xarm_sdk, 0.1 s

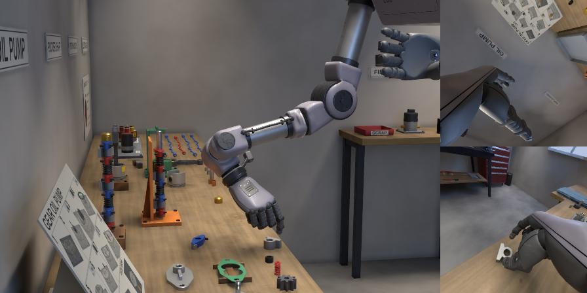R 322 -180 55, -31 -15 -94, -34 94 -4, 26, tips 15 18 124, 23 75 126, 5 43 74, -11 40 66, -27 38 59. L 294 366 472, 49 86 12, -87 49 6, 96, tips 15 12 123, 26 -105 124, 5 -106 125, -16 -106 122, -40 -102 103. Base. Camera 912 1210 504, -31 -94 -16, -95 32 0
right.set_servo_cartesian([321.9, -180.1, 54.8, -177.7, -19.8, -160.7])
right.set_gripper_position(232)
right.move_thumb(14.9, 18.0, 124.5)
right.move_index(23.0, 75.1, 125.6)
right.move_middle(5.0, 43.3, 73.9)
right.move_ring(-11.3, 39.7, 65.8)
right.move_little(-27.0, 37.6, 59.3)
left.set_servo_cartesian([293.8, 366.0, 472.4, 27.9, 82.1, 88.6])
left.set_gripper_position(850)
left.move_thumb(15.0, 12.0, 123.1)
left.move_index(25.9, -105.4, 124.4)
left.move_middle(5.0, -106.2, 125.3)
left.move_ring(-16.1, -106.4, 121.7)
left.move_little(-39.7, -102.0, 103.2)
base.move(0.0, 0.0, 0.0)

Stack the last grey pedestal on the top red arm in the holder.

right.set_servo_cartesian([321.6, -181.1, 35.8, -177.7, -19.8, -160.7])
right.set_gripper_position(233)
right.move_thumb(14.9, 18.5, 124.2)
right.move_index(23.0, 74.9, 125.7)
right.move_middle(5.0, 43.1, 73.9)
right.move_ring(-11.5, 39.7, 65.1)
right.move_little(-27.3, 37.5, 59.4)
left.set_servo_cartesian([293.8, 366.2, 472.3, 27.9, 82.1, 88.6])
